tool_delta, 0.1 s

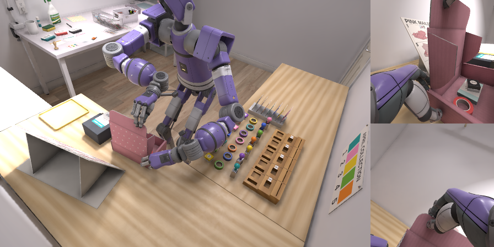R -122 588 599, -22 73 -65, -32 -68 -66, 0, tips 15 42 124, 24 55 125, 6 53 126, -10 40 63. L -82 786 573, -40 83 39, 85 18 49, 47, tips 15 -16 124, 24 -78 125, 6 -78 125, -10 -40 66. Base. Camera 838, 6 69 72, 100 -9 0

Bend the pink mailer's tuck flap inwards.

R500493498481500498501t507542474i495478489m498477486r500500498 L500500501t500500500i500501500m500500500r500500500 B500500500
